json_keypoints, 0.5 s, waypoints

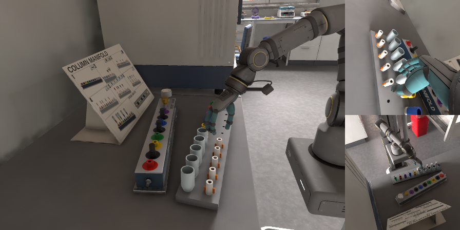R 423 88 91, 0 0 -100, 82 57 0, 37, tips 12 15 104, 20 64 106, 5 64 105. Base. Camera 431 689 431, 19 -87 -44, -98 -20 -4
{"arm": {"points": [423.5, 88.4, 211.4, 400.0, 71.9, 91.5, 446.7, 104.4, 91.4], "thumb": [12.3, 14.6, 104.3], "index": [19.8, 64.0, 105.5], "middle": [5.3, 64.3, 105.2]}, "base": [0.0, 0.0, 0.000]}

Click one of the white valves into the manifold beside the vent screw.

{"arm": {"points": [424.2, 88.5, 182.2, 404.9, 74.8, 62.3, 443.3, 101.6, 62.2], "thumb": [12.3, 19.6, 104.3], "index": [19.9, 56.7, 105.5], "middle": [5.2, 57.9, 105.2]}, "base": [0.1, 0.1, 0.000]}
